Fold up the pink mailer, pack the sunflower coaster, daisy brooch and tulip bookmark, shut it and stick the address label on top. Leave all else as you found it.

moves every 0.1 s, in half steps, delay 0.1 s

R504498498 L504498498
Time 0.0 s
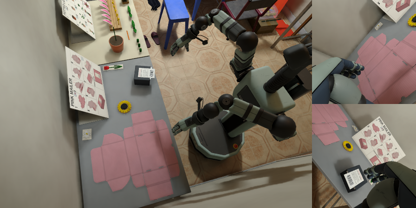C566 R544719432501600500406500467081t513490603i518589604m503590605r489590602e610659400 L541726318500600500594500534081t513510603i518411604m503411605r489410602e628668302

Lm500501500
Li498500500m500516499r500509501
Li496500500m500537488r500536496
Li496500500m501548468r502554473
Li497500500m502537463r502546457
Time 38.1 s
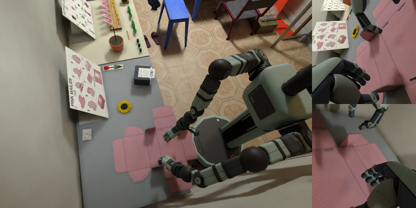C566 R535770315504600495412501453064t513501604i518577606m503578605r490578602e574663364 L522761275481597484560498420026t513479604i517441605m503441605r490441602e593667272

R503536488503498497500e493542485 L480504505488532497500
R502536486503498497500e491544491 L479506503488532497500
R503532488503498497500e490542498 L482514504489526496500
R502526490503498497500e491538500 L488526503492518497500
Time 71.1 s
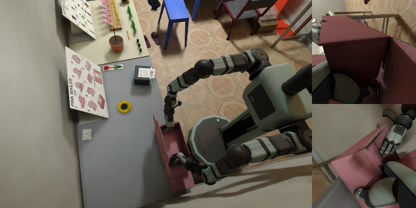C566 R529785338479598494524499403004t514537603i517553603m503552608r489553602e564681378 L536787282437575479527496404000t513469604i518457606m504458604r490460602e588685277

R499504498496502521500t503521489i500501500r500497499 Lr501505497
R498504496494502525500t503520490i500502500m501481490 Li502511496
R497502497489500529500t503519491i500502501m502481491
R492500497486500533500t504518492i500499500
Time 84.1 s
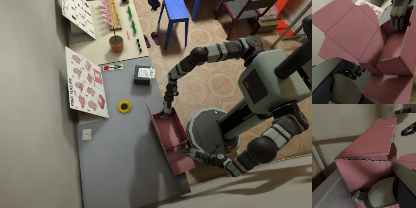C566 R522787358453586482524494403005t514530604i517546604m504548603r490549602e561685400 L558766292481597515594523476079t512507604i517416606m503415606r490414602e598661279

L518510481517470488500
L518512481515470489500
L518512481513468490500
L518514481513468490500
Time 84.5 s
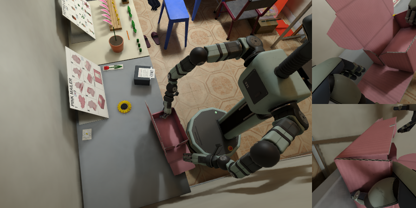C566 R522787358453586482524494403005t514530604i517546604m504548603r490549602e561685400 L562768288484596523599516500079t512507604i517416606m503415606r490414602e600661275

L516516482514468492500
L516518482512466492500
L515520480512466492500
L515522480510466493500
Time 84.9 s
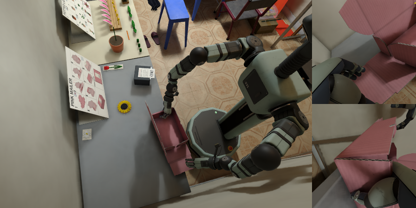C566 R522787358453586482524494403005t514530604i517546604m504548603r490549602e561685400 L565772284484595528596509526079t512507604i517416606m503415606r490414602e601663273

L515524480508464494500
Rt505520492 L516526482506464495500
L514528483506464495500
L515530485506464495500e489520505
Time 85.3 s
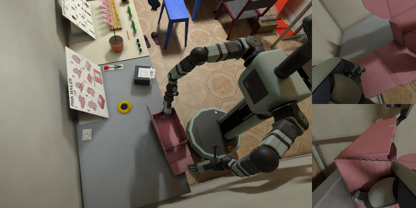C566 R522787358453586482524494403005t514530604i517546604m504548603r490549602e561685400 L568777279480593530586503550079t512507604i517416606m503415606r490414602e601666271

L513530485506468495500e489520505
L509518491504480498500e493514503
L503506497
hold
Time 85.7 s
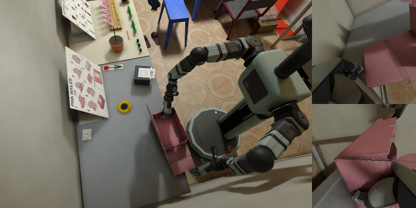C566 R522787358453586482524494403005t515530604i517546604m504548603r490549602e561685400 L571782277476593529575499566079t512507604i517416606m503415606r490414602e599669272

hold
L507504497501490497500
L511514491505478496500
L510534493505478498500
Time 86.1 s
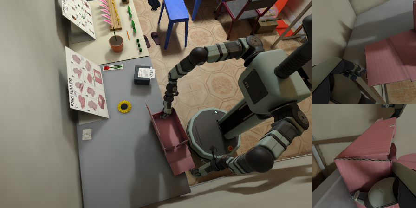C566 R522787358453586482524494403005t515530604i517546604m504548603r490549602e561685400 L571783276476593528572497570079t512507604i517416606m503415606r490414602e599670272

L506552499504486498500
L502556504502492499500
L500546509
L496526521
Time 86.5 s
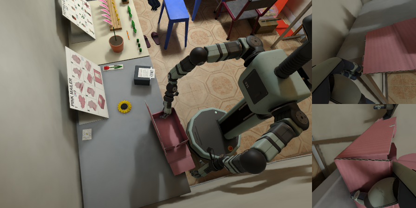C566 R522787358453586482524494403005t515530604i517546604m504548603r490549602e561685400 L572793276474592528564495576079t512507604i517416606m503415606r490414602e598678271

L492504530498502501500
L494480520496510502500
L498460505494518505500
L497450499494524507500
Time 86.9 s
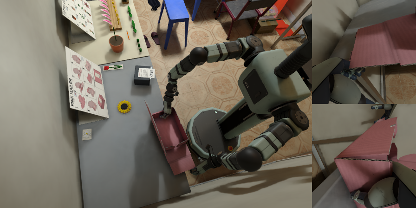C566 R522787358453586482524494403005t515530604i517546604m504548603r490549602e561685400 L571793279474593528568497573079t512507604i517416606m503415606r490414602e596680273

L496446500493526508500i501498499
L494444505493528508500
L491444510491530510500
L489446516488532512500i501496498
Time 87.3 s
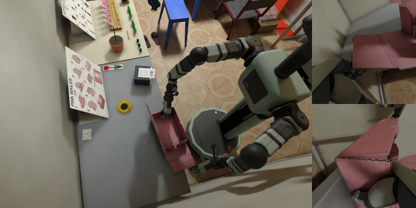C566 R522787358453586482525493403005t515530604i517546604m504548603r490548602e561686400 L570781280475593528581504559079t512507604i517417606m503415606r490414602e596673275

L487450521486534513500
L484454527484534514500i501495498
L482456532484534514500i501495497
L478460538483534512500i501495497
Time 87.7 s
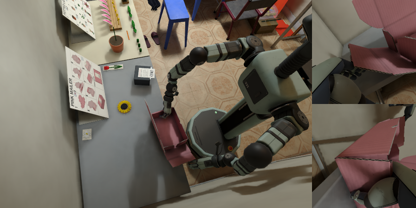C566 R522787358453586482525493403005t515530604i517546604m504548603r490548602e560686400 L567771284472593525592518536079t512507604i518416606m503415606r490414602e598668275

L477464546483534512500i500494497
L473470547483534512500i500493496
L473478547483534512500i500493496
L471484548483534510500i501493496
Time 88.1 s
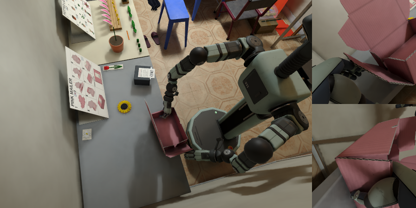C566 R522787358453586482525493403005t515530604i517546604m504548603r490548602e561686400 L561764293470593520595529510080t512507604i517414605m503415606r490414602e597664279

L471490548484532509500i501493496
L476496539487528510500i502493496
L483502530491522509500i502493496
L484506523493518508500i502494496
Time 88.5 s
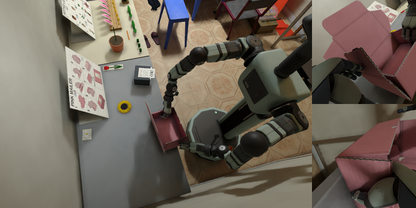C566 R522787358453586482525493403005t515530604i517546604m504548603r490548602e561686400 L555762302467593517592535485081t512507604i518410604m503415606r490414602e594663284

L486506522493516508500i501494496
L485506520493516508500i501495496
L487510519493518508500
L486512517492518506500i502497497
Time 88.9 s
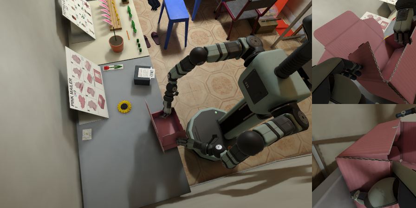C566 R522787358453586482525493403005t515530604i517546604m504548603r490548602e560686400 L551763306464592516588539472081t512507604i517407602m503415606r490414602e592666286

L487510515492516506500i503499499
L494508511495510504500i503502502
Li502505503
L501502502499502498500i502506504
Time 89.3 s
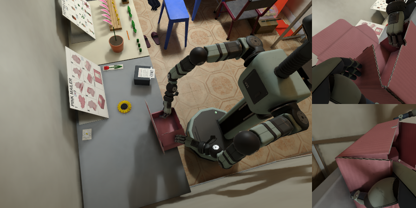C566 R522787358453586482524493403005t515530604i517546604m504548603r490548602e561686400 L549765308462591516583541463081t512507604i518406601m503415606r490414602e591670287

Rt506520492 Li502507504
L501500502i502507503
Li502507503 B501500500
R503510503 Li501506502 B508500500
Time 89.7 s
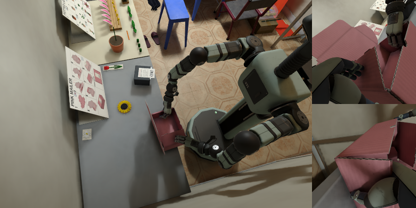C566 R522787358452586483524494403005t515530605i517546604m504548603r490548602e561685400 L549765308462591516583541462081t512507604i518412605m503415606r490414602e591669287

B519500500
Li500503501 B529499500
B534499500
B531499500
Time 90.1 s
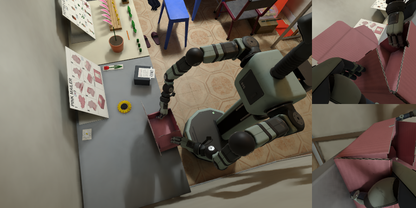C566 R514787356452586483524494403005t515529605i517546604m504548603r490548602e554686398 L541765306462591516583541462079t512507604i518416606m503415606r490414602e584670286

B520500500
Li500500499
Rt500521492i500492497r500498500
Li500499499
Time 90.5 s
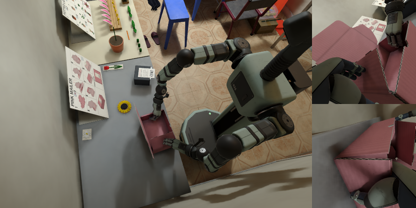C566 R505787355453586483524494403005t515529605i517546604m504548603r490549602e545684396 L533765304463591516583541462079t512507604i518417606m503415606r490414602e575669284

Li501497498
Li501495498
Rt503521492r500496498 Li501494497
Li501493497
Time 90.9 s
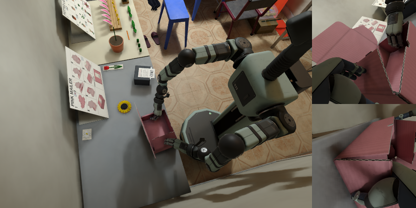C566 R506787355453587483524494403005t513529605i518546604m504548603r490549602e545685396 L534765305462591516583541462077t512507604i518419607m503415606r490414602e575669284

Li501492496
Li501491496
Li500492496
R501500502499496503500 Li500494497
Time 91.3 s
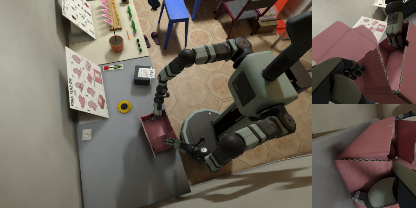C566 R506787355453587483524494403005t513529605i518546604m504548603r489549602e545685396 L534765305462591516583541462081t512507604i518412604m503415606r490414602e575669284

R503500501497484512500
R504504498491476519500 Li501500500
R504506500483478521500r501498500 L503498501i500502502
R503510503479484516500 Li500504503
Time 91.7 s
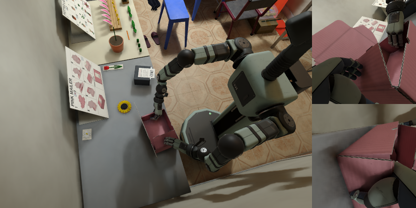C566 R506786354448582475535493407005t516529605i518546605m504547603r489547601e545687397 L534765305462591516583541462081t512507604i518407601m503415606r490414602e575669284

R501516506483488510500i499491496 Li500505503
R501522508487490506500t497522491i499492497r500498499 Li500506502
R501524508489492505500 Li499506502
R501522508489494505500 Li499506502m500502500
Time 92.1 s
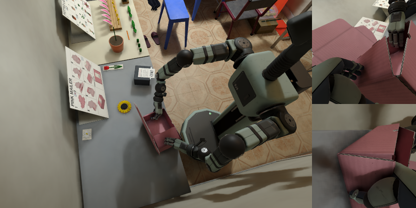C566 R506786354449578465541487410005t518529605i518545604m504547603r490547602e544692401 L534764304462591516583541462081t512507604i518411604m503413605r490414602e575669284

Li499506502
R501518508 Lm500503500
Li499506502
R501518508491496510500
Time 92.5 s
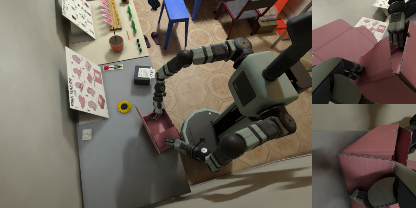C566 R506786354450579465541486410005t518529605i518546605m504547603r490547601e544693401 L534764304462591516583541462081t512507604i518413605m504414605r490414602e575669284

hold
Li499505501
R501520508 Lm500501501
hold
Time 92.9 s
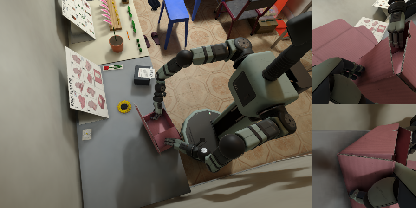C566 R506786354449579465541486410005t518529605i518546605m504547603r490547601e544693401 L534764305462591516583541462080t512507604i518414605m504415605r490414602e575669284

hold
hold
R502514505493500510500 L496504500m499500500
R503510503495504509500 L489504496499502498500
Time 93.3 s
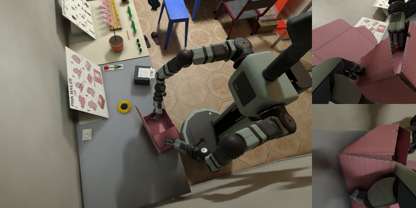C566 R506786354449579465541486410005t518529605i518546605m504547603r490547601e544693401 L534764304462591516583541462079t512507604i517415605m504415606r490414602e575669284

R504506500496510511500 L483504492499506498500i500503500
R505504498499514512500 L480502489499508498500
R504504494501516513500 L482500488499506498500i501500500m500499500
R506506493503514512500t498521491 L484500489499504498500i501498500
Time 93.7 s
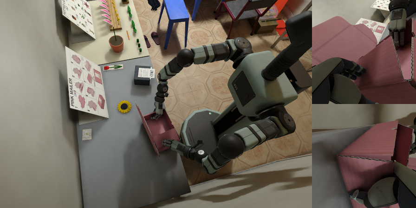C566 R506785354444578473533491406005t517529605i517546605m504547603r490548602e545688399 L530765303463591518581541458077t512507604i517419606m503415606r490414602e575670283

R504506494505512511500 L491500495500500500500i501497500
R502508495505510511500 L499502498500496500500i500497500
R501512497502506510500 L504500500498496501500i500497500
R501514497501502508500 L505500502498496501500i500498500
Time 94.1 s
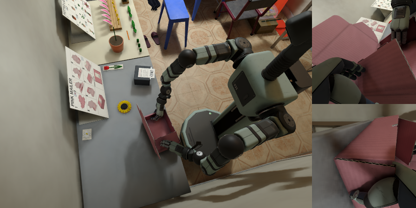C566 R507785354439577482525498403006t517529605i517546605m504548603r490549602e546684394 L529765301463591517582540459080t512507604i517415606m503414606r490414602e575670283

R502516499 L505500502i501499500
hold
Rr500497499 L500500500
hold
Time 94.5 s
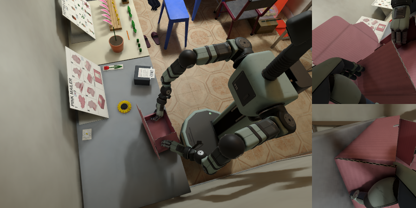C566 R506786354439577483525499403006t517529605i517546605m504548603r490549602e546684394 L530765301463591516582541460080t512507604i518414605m503414606r490414602e575670283

hold
hold
L498510514494498505500t500496500i500502500m501503500r500503500
L496518526485498511500t500495500i500503500m501504500r500505500
L495520524485506511500t500495500i500503500
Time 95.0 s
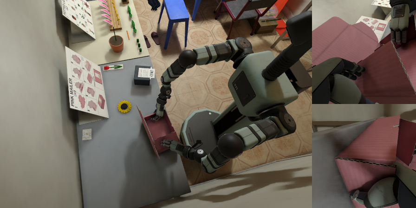C566 R506786354439577483525499403006t517529605i517546605m504548603r489549602e546684394 L529766302461591514582541460079t512506605i518415606m503415606r490415602e575670284

L494516511488512508500t500496500i501500499m500504500r500505500
L493514503490516507500t500496500m500504500r500505500
L495512502490518507500t500496500i501498499m500504500r500505500
L495514502490518507500t500496500i501493498m500504500r500505500
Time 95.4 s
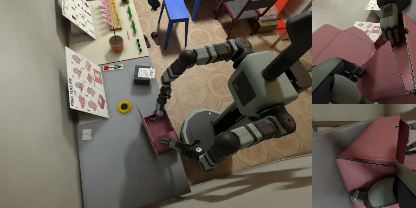C566 R506786354439577483525499403006t517529605i517546605m504548603r489549602e546684394 L527769305455589509575542448067t513499605i517420607m504421606r490422602e573674286

L495514502489516505500t500496500m500505500r500505500
L495512502489516505500t500496500m500505500r500505500
L493512503489518505500t500496500m500505500r500505500
L492516501484522503500t500496500m500505500r500505500
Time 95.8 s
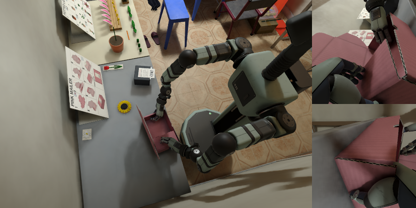C566 R506786354439577483525499403006t517529605i517546605m504548603r489549602e546684394 L526772305453588508567541438063t513495605i517416606m503425605r490427602e572678287

L492520501478526499500t500501500m500505500r500505500
L493524503473526494500m500505500r500505500
L494524505472522491500m500505500r500505500
L492522501473520488500t500493500i500502501m501502500r500493500
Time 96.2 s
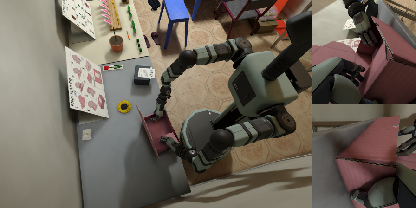C566 R506786354439578483525499403006t517529605i517546605m504548603r489549602e546684394 L524776306455589502553528420060t512495605i517415606m503430605r490434602e571679291

L492524497476518485500
L493524494478516481500
L495522498485512481500m500501500
L499520498491506480500t501494500i500502501m500503500r500501500
